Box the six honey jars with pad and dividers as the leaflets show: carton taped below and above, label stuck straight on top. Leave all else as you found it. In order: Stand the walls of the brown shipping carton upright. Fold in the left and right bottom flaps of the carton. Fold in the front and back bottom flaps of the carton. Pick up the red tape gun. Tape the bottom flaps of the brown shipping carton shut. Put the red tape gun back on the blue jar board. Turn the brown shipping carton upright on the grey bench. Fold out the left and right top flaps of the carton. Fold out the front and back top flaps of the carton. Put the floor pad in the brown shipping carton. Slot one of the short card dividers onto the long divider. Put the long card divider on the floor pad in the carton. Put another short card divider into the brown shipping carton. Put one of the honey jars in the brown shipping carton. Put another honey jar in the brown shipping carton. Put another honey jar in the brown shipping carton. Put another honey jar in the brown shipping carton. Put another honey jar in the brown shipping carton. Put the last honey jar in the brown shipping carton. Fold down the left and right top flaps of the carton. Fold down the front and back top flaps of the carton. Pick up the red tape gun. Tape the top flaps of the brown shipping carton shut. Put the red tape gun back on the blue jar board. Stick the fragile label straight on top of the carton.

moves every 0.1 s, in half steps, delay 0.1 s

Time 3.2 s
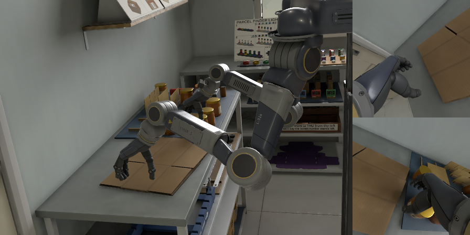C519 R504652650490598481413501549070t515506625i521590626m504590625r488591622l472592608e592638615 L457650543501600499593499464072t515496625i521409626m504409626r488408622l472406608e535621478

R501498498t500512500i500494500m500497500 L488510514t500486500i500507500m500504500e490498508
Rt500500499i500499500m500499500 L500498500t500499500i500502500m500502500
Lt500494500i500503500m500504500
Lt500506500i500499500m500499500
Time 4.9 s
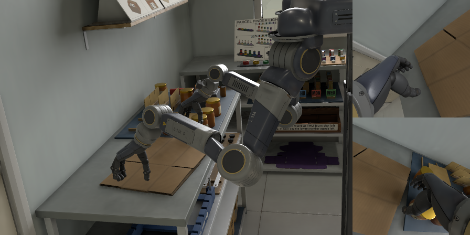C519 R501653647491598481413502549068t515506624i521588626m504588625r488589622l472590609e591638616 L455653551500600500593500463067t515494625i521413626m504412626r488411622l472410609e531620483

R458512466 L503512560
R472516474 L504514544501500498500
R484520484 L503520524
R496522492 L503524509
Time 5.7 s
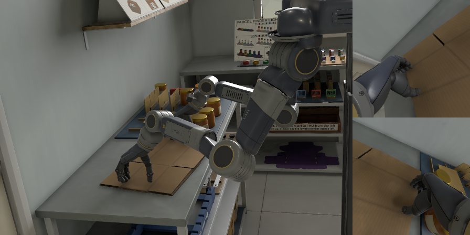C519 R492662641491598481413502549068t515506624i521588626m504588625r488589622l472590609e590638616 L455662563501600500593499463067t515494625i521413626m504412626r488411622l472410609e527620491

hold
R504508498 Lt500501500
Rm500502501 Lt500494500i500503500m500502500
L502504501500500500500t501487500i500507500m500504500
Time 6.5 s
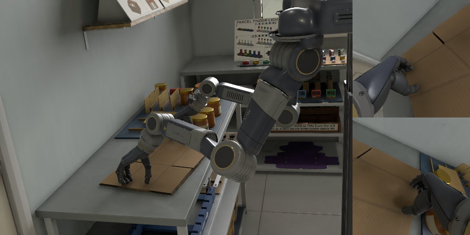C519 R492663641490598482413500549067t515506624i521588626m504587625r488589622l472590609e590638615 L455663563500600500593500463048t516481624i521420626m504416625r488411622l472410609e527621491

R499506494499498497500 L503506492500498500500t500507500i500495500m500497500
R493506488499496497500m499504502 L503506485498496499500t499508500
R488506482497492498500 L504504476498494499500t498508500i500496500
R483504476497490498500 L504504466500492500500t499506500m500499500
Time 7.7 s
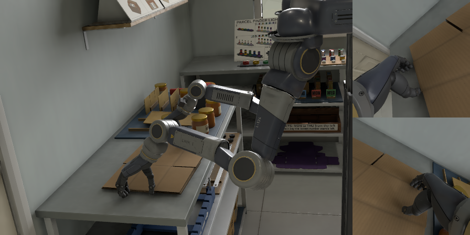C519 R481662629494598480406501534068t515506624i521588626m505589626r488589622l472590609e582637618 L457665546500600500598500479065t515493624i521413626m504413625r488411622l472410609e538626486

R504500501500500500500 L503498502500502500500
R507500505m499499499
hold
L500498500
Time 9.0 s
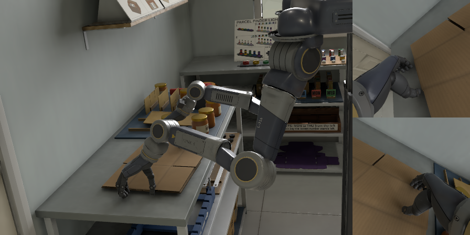C519 R480663628494598480406501534067t515506624i521588626m504586625r488589622l472590609e581636618 L457665545500600500598500480068t515494624i521412626m504412625r488411622l472410609e539626486

R508472503504500498500
R518474520518502495500 L499498502500502500500
R531486536531502490500m501500500 L496498502500504500500
R538494543539504485500 L494500501502506501500
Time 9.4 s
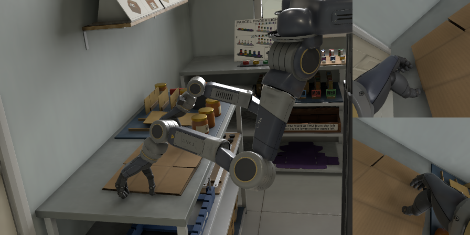C519 R482659630496599487406501535068t515506624i521588626m504589626r488589622l472590609e581636618 L456665545500600500598500480068t515494624i521412626m504412625r488411622l472410609e538626486

R539498546542504485500m500499499 L494500501
R537498545541504487500 L494500501500504500500
R537500545541504487500 L493498503499506502500
R531506536534504489500 L493498503499506502500
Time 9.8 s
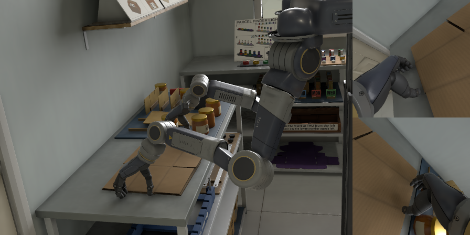C519 R490658641506598517407499538068t515506624i521588626m504588625r488589622l472590609e584637617 L455665546500600500597500476068t515494624i521412626m504412625r488411622l472410609e537625486

R522512525524502493500 L496500502500504500500
R513522513 L497502501
R505526503504500498500 L500504500
R502528501
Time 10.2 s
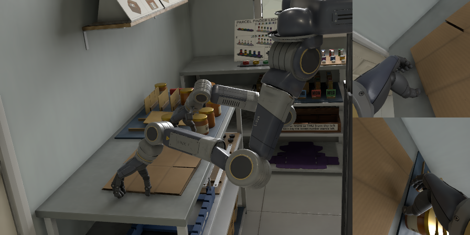C519 R495661648513593535408498539068t515506624i521588626m504588625r488589622l472590609e587638616 L453665546500600500596500473068t515494624i521412626m504412625r488411622l472410609e536625485

R501526498 L503502499
R500516493 L503504499
R499506487 L503504502
R497506483 L504504508
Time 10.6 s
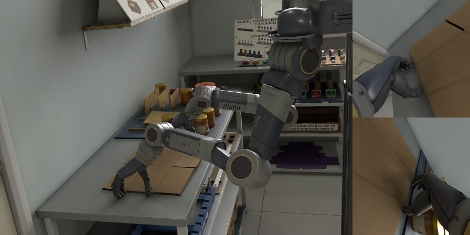C519 R495666647513593536408498539068t515506624i520589626m504588625r488589622l472590609e588638616 L453666546499600500596501473068t515494624i521412626m504412625r488411622l472410609e536625486

R494506481497500501500i501499500 L506506516
R491506482488498504500i502499500 L508508520
R484504482477496506500 L511508522
R477504480470494509500t504500500i503499500 L512508511501500498500i502501500
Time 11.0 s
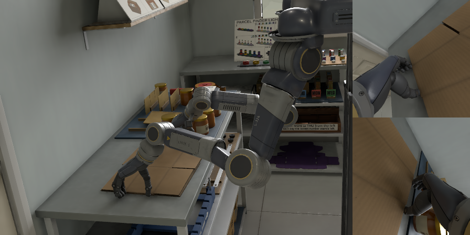C519 R494666645511594533408497540068t512505624i518588625m504588625r488589622l472590609e588638616 L454666548499600499597501474069t512495624i519411625m504412625r488411622l472410609e536625487

R475504476467492509500t506500500i505500500 L508508498t505500501i502501500
R474504470467492509500t508501501 L508508491501500498500t506500501i505502500
R474506470466492508500t509501501i507500501 L510510490501500498500t507501501
R475506469464492510500t510501501i507500501 L509510487503500499500i506503500
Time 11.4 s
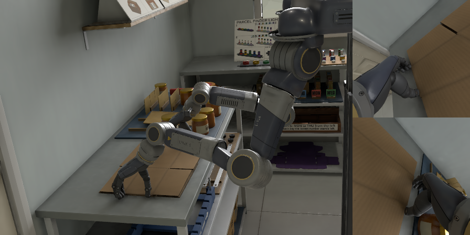C519 R489666643504599512408499539068t510505624i517588625m504588625r488589622l472590609e586637617 L454666545499600499597501476068t511494624i517410625m504411625r488411622l472410609e537625486

R475506469464492510500t512501501i508500501 L508510488504500498500t507501500i506504501e511504491
R474504468466492508500t513501501i506499501 L510510490503500499500t507501500i505504501e510502490
R476504464469492506500i506499500 L508510491501500498500i505504501e513504495
R483502462481494504500t513500500i506498500m501503502 L508510491t506502500i506504501e513506499
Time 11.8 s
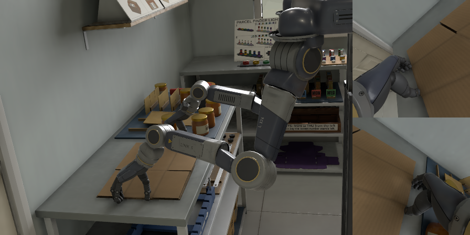C519 R484666640496599489407500536067t511506624i520589626m503585624r488589622l472590609e583637618 L453666540499600499598501479068t514494624i518410625m504412625r488411622l472410609e539626484

R488500458490494500500t514501500m501504502 L511510495501502498500i506505501e511506498
R490498454t514501500 L512510511503502499500t506502500e506504502
R492496456t514501500 L516512530i506505500
R493492457t515501500i505499500 L519512542
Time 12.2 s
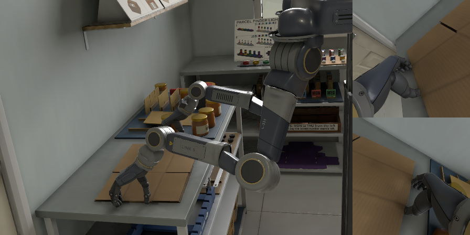C519 R482665636495598482406501535068t512505624i521588625m504588625r488589622l472590609e582637619 L453666535498600499598501482069t514495624i518411625m504412625r488411622l472410609e541626483

R491488457t517501500 L522514549t509501500
R490486454t519501500m500499499 L523514552505508496500t512501501i509505501
R491484453494494501500t521501501 L523514552t514501501
R490482454t523501501 L523514555t517501501i512506502
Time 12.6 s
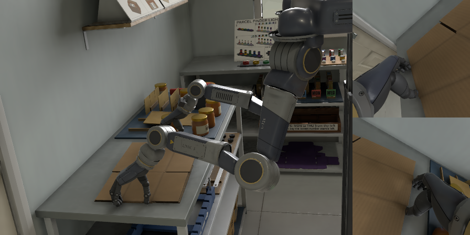C519 R482663635495598482407502536068t508506623i519589625m504589626r488589622l472590609e581636619 L453666536498600497599502484068t508494624i515411624m503411625r488411622l472410609e541627484

R489482456t525501501 L524514557t518501500
R489484456t527501500 Lt520501500i513506501
R491486457t528501500i509497501 Lt522501501i514507501
R491492457t529502499 Lt523501501i515507501
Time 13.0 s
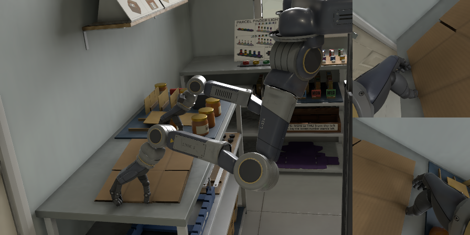C519 R482659635495598482407502536068t508506624i518589625m504588625r488589622l472590609e580636619 L453666536498600496599502486068t507494623i515411625m503411625r488411622l472410609e540627485

R492496458t529502499i510497501 L523514552t525501501i516508501
R492492458t530502499 L521514544t526501500
R492486458i510497500 L518514537t528501500i517508501
Rt529502499i510497500 L520514538t528501499
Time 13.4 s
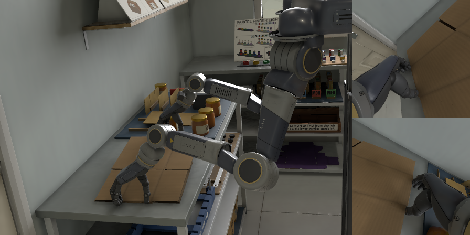C519 R482657635495598482407502536068t510506624i520589625m504588625r488589622l472590609e579636619 L453666536498600496599501485068t509494624i515411625m503411625r488411622l472410609e540627484

R492500458 Li515508500
L520514545t526500498
Rt528503499 Li514509500
R492500456 L520514545
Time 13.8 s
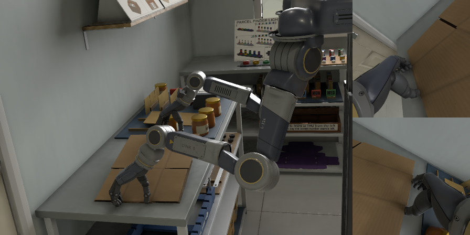C519 R482655635495598482407502536068t512505624i522588625m504588625r488589622l472590609e578636620 L453666535498600496599501484069t513495624i519411625m504411625r488411622l472410609e540627484

R491484453 L518512537t525499499
R489466449i507497501 L518512527
R485456437 L514510522511508495500t523498499
R484456424 L514510519512508493500t520498499
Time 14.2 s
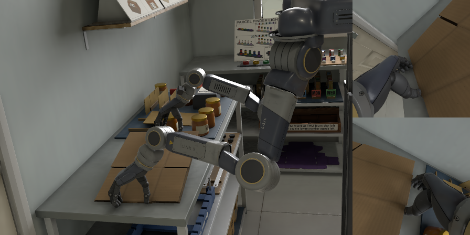C519 R481651634495598482407502536068t512505624i522588625m504588625r488589622l472590609e577635620 L452666534498600497599502483069t518496624i523412625m504411625r488411622l472410609e541627483

R483458415i505499500 L514508519516508494500t518498499i509508500
R481464404t524504499 L513508523522508493500t517498499
R479470393 L516506530527508492500t516498499i508508500
R475480384t525506500i505501500 L518502537530508491500t516499500i508508501e506500495
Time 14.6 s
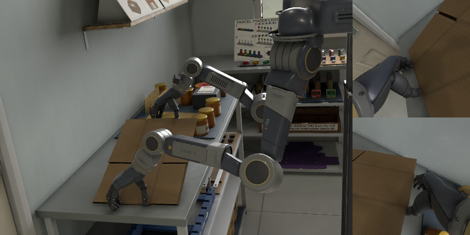C519 R479639626494598479406502535069t513504624i523586626m504588625r488589622l472590609e570632621 L451666530500600504599501483068t518495624i524412625m504411625r488411622l472410609e543627482

R479482410t508503500i499501500 L508500513528504490500t508499500i502505500e504498491
R484474431t487498501i495502499 L502498494528502490500t487500501i494495500
R486482435t483497501i495501500 L503496495531502490500t483501501i492493500
R484488435t486497500i496501500 L503494495534502489500t487501500i493494500
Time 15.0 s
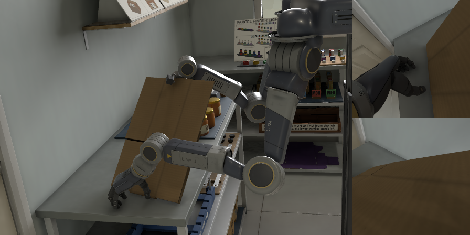C519 R474635605496598479406503533065t532508624i525587626m504588625r488589622l472590609e564630617 L453665534506597525598499480064t529494625i530418626m504412625r488411621l472410609e545627480

R485498434t490499500 L502494494534500489500t494501499i495497499
R484502435 L499496494534500489500
R484508438 L501496496534500489500i498499500
R486514442 L502496497534500489500
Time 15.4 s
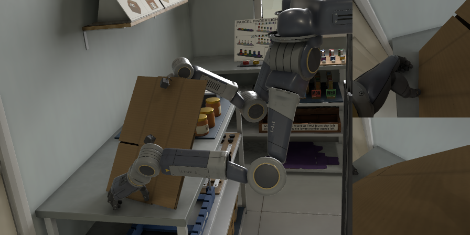C519 R470634591496598480406503533068t516506625i521588626m504588625r488589622l472590609e559627613 L453663534513587548598497479068t515494624i522412625m504412625r488411621l472410609e546627479

R488520446 L501496498530500491500
R487524448 L503496499526500494500r499501501
R489530449 L503496499522500493500
R493528461 L503496499516502494500t501500500
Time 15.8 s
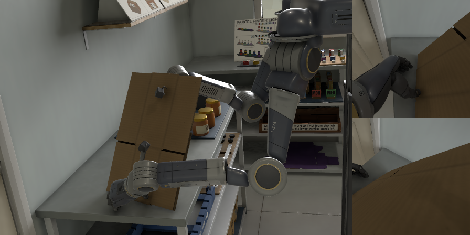C519 R466638578496598480406502533068t515506625i521588626m504588625r488589622l472590609e556626609 L453662533518572567598496478068t514494624i521412625m504412625r488411622l472410609e546628480

R504498508 L502498501512502496500
R516468555 L502498501508500498500r500500499
R522460581
R526470586 L503498502
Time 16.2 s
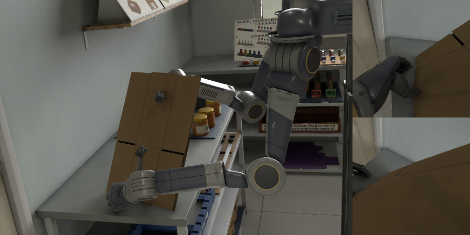C519 R466638579495598480406502533068t515506625i521588626m504588625r488589622l472590609e557626609 L453661533521565573597495477068t515494624i521412625m504412625r487412622l473410609e545628481

R527480589
R527490591 L501496498502498497500
R527500596 L499484497516494484500e487490491
R527510596496502499500 L499470497529492469500
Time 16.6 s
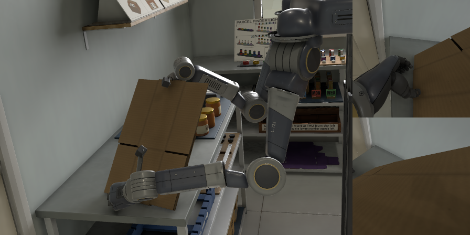C519 R472634598495598480406502533068t515506625i521588626m504588625r488589622l472590609e561629615 L453661533521564574597494478068t515494624i521412625m504412625r487412621l473410609e545628481

R519514571478504500500 L499464497536490462500
R512512542464508500500 L499464497536490462500
R507512524455510498500 L499464497536490462500
R503514517450512499500 L501464498536490462500
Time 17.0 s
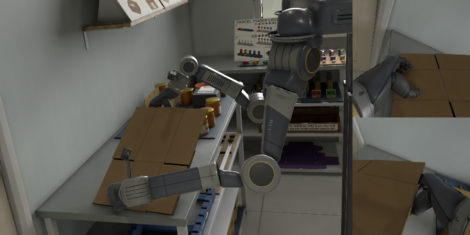C519 R476636613494594465407507535068t515506625i521588626m504588625r488589622l472590609e567632618 L453653533529537589594473481068t515494624i521412625m504412625r487412621l473410609e541625480

R503514514447512500500 L504466498534490460500
R505514513448512498500t501500500 L502466497532492464500
R505514513448512498500 L501478498519496479500
R505516511448514501500 L502492501506498495500
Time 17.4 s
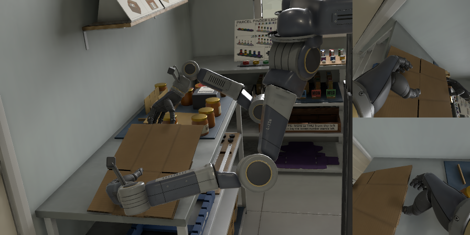C519 R476639615490573432410523537068t514506625i521588626m504588625r488589622l472590609e571633619 L453644533528504596585452477068t515494624i521412625m504412625r487412621l473410609e540625480

R505516511450514499500t502499500
R505518511448512498500 L503500499500500500500
R505516511447512500500
R506518509448512498500
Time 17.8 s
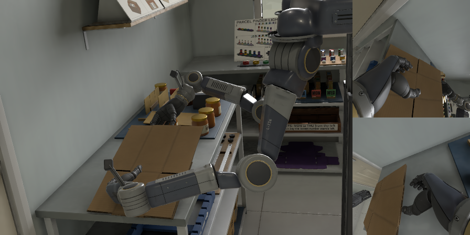C519 R476641616483541410414538534068t515505625i521588626m504588625r488589622l472590609e574634618 L453643533527500596583450477068t515494624i521412625m504412625r487412621l473410609e540625480

R505518506450512499500t499500500
R505516506451510501500
R505510503471506500500
R503502502491504499500
